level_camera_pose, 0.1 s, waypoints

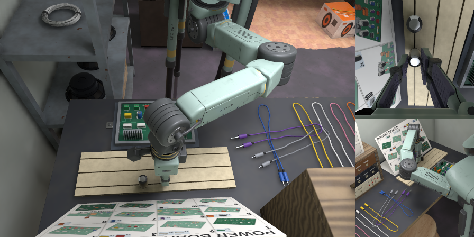R 6 628 268, 1 100 -1, -8 1 100, 23. Base. Camera 694, 5 81 59, 100 -6 0
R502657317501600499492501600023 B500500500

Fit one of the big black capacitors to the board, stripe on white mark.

R504646327501600499492501600000 B501500500
